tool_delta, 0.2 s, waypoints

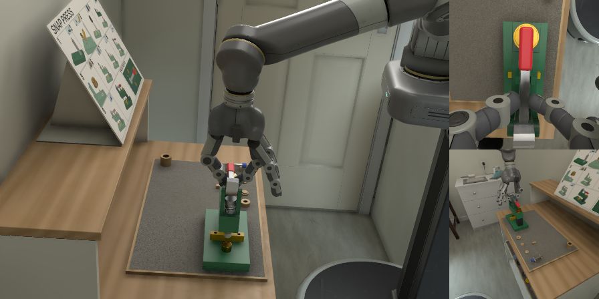R 59 592 1018, 1 100 5, 100 -1 -2, 6, tips 0 -16 175, 30 95 177, 0 14 177, -30 94 176. Camera 1546, 3 46 89, 100 -7 0

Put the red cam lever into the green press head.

R500500492500500500494t500511496i500500500m500482492r500500500
